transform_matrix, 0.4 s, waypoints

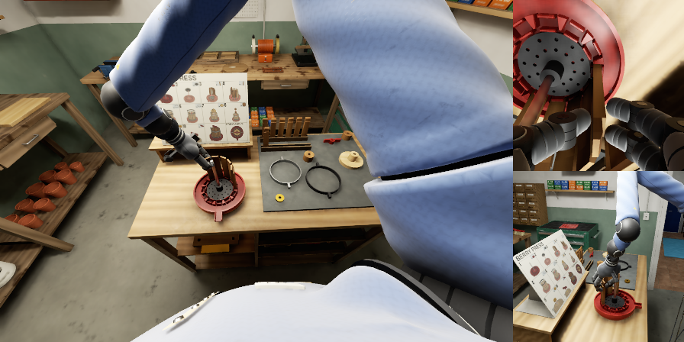R 646 101 1017, 20 -32 -93, 91 42 5, 14, tips 0 -19 176, 15 17 178, -15 18 178. Base. Head -10 50. Camera 133 -15 1538, 63 -12 -77, -18 -98 0
matrix: -0.372 0.906 0.202 0.646 0.849 0.420 -0.321 0.101 -0.376 0.052 -0.925 1.017; gripper: 0.014; thumb: 0.000 -0.019 0.176; index: 0.015 0.017 0.178; middle: -0.015 0.018 0.178
base: 0.000 0.000 0.000
head: -0.182 0.870

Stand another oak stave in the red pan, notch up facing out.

matrix: -0.372 0.906 0.202 0.646 0.849 0.420 -0.321 0.101 -0.376 0.052 -0.925 1.018; gripper: 0.023; thumb: 0.000 -0.023 0.176; index: 0.015 0.022 0.178; middle: -0.015 0.022 0.178
